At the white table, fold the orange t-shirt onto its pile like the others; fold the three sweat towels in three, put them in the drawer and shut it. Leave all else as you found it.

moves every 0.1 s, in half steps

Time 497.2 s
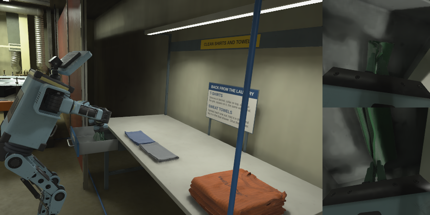C511 R384670702510599505588489546007e404599629 L359669751510599505588489546008e276602757

R471528482502500494500 L469528483502500494500
R471528482502500494500 L471526482502500494500
R471526485502500494500 L472524483502500494500
R474524485502502494500 L472522483
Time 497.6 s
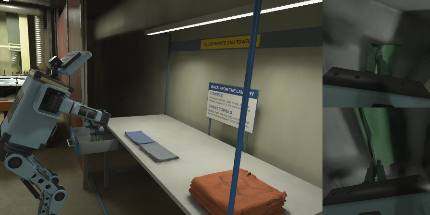C511 R377677698514599507588484546007e403603628 L352676747514599507588484546008e269604757

R474520485504502496500 L474520485501500496500
R474516485504500496500 L475518483502500494500
R477514487 L476514484504500496500
R479512487501500496500 L479512487503502497500
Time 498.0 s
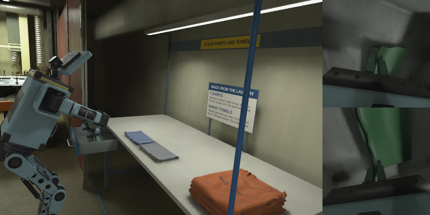C511 R372681695517598509587481545007e402605628 L346680743517598509587481545008e264604756

R488508492 L487508494
hold
hold
hold
hold
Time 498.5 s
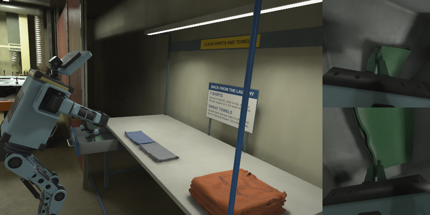C511 R370682694518598509587480545007e401606628 L345681743518598509587480545008e262604756

hold
R499502499 L499504499
R497506497 L497508497
R494510498 L496508499
R496508499500500500508 L496506499500498500507
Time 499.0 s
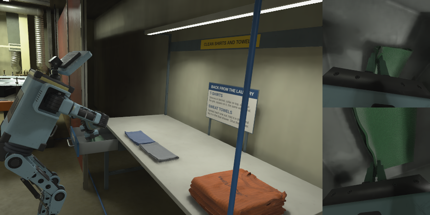C511 R370683694518598509587480545007e401607628 L344682742518598509587480545008e262605756

R494504498 L494504498
R494502495499500504515 L493502493499500501512
R490500494498500506500 L490500494498500506500
R490500494496500507507 L488500492495500509508
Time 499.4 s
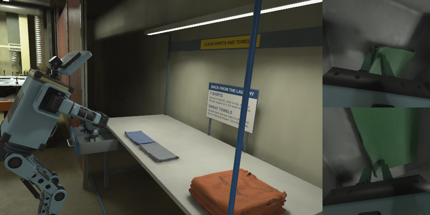C511 R368684693516598508587482545027e401607627 L342683741516598508587482546026e262605756

R485500492495500509500 L487498494495500509500
R487498491495500509504 L485498492495500509503
R485496492496500507500 L485498492496500507500
R485494492496500507500 L485496492496500507500
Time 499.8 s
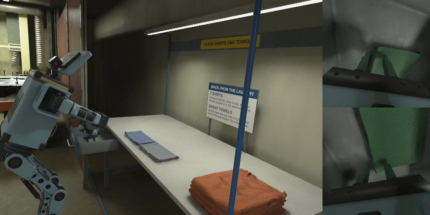C511 R365683691510599505588489546038e401608627 L340682740510599505588489546037e262604756

R487492491496500507500 L485492492496500507500
R488486492498500506500 L488486492498500506500
R491472495497500503500 L491472495499500504500
R496458496497500503503 L494458498499500504503
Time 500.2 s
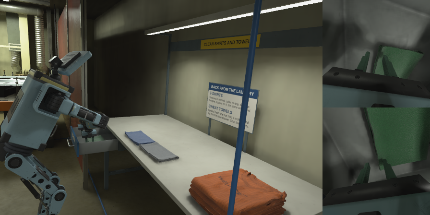C511 R362680690506600503589493546038e402607627 L337679738506600503589494546037e261603757

R499442499 L499442501
R501436499 L500436500
R501456501 L500456500
L500486500
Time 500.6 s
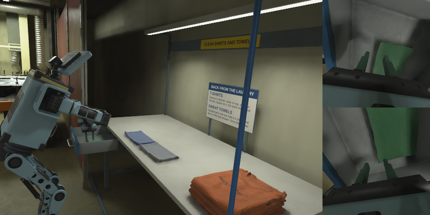C511 R363668689505600503589494546041e404602627 L337667738505600503589495546040e260598758

R500500500
R500500500
L500500500
hold
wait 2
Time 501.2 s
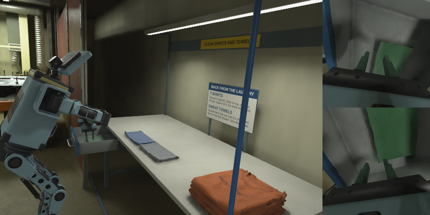C511 R363668690505600502589495546041e404602627 L337667738504600502589495546040e261599758

R503478500 L501478501e502486507
R504454501500500500503 L504454501500500500503
R507442501 L508442499
R511442499 L511444499
